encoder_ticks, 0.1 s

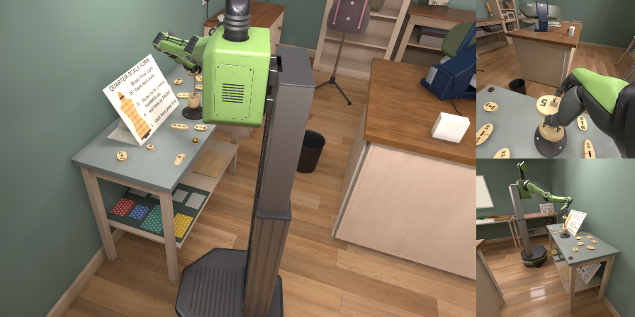R joints 35 52 31 -105 159, 275 -717 1031, -13 -46 -88, -97 25 1, 31, tips 16 14 124, 14 75 125, 6 45 63, -10 43 56. Torso joints 862. Base. Camera 14 880 1811, 0 -77 -64, -100 -6 6
2449,2641,2404,849,3852,31,16,14,124,14,75,125,6,45,63,-10,43,56,862,0,0,2048

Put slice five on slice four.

2450,2642,2404,848,3851,16,17,27,123,16,63,124,6,45,63,-10,43,56,834,0,0,2048
